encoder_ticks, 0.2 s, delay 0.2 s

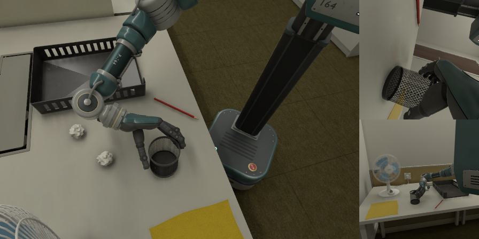R joints 43 47 -53 55 -49 94 -3, 519 -224 65, 40 79 -47, -89 46 1, 89, tips 15 -5 125, 20 99 126, 3 99 126, -13 100 122, -27 98 106. Torso joints 696. Camera 726 -104 614, -50 -20 -84, -48 88 7
2534,2587,1447,2673,1489,3121,2016,89,15,-5,125,20,99,126,3,99,126,-13,100,122,-27,98,106,696

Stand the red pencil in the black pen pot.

2529,2636,1460,2719,1509,3135,2034,96,15,-12,123,21,105,124,4,106,125,-12,107,122,-28,104,103,696
